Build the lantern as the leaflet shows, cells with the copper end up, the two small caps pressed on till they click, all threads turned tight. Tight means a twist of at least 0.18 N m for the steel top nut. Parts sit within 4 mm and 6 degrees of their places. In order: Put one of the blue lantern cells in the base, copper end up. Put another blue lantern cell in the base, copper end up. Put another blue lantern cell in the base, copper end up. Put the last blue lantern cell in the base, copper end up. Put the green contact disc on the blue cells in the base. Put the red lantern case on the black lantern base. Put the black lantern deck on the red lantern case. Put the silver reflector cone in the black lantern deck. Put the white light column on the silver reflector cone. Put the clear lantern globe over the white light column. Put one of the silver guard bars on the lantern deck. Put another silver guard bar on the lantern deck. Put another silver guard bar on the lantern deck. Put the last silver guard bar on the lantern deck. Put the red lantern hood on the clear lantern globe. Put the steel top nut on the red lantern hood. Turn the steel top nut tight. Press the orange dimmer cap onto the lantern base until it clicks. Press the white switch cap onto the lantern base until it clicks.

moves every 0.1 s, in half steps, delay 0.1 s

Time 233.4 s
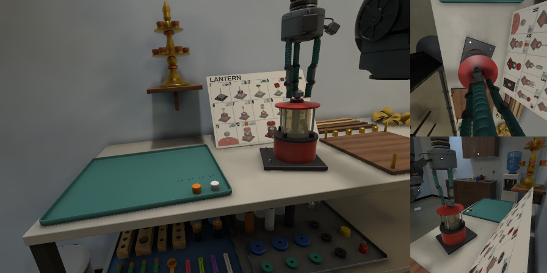C517 R563516399500600500423500563040e568414346

R500500500500500500483
R500500500
hold
hold
hold
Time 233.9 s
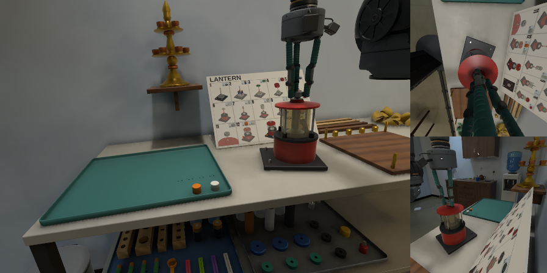C517 R563516399500600500422500563030e568414346

R497500500500502500492
R497500500500508500500
R497500500501546502500
R497500500501586502500
R497500500500606500500
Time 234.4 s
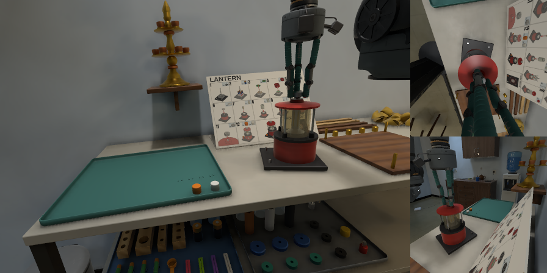C517 R563516399500600500447500585030e567414346

R497500500498610501500
R497500500498612501500
R497500500500612500500
R497500500500610500500
R497500500500610503500
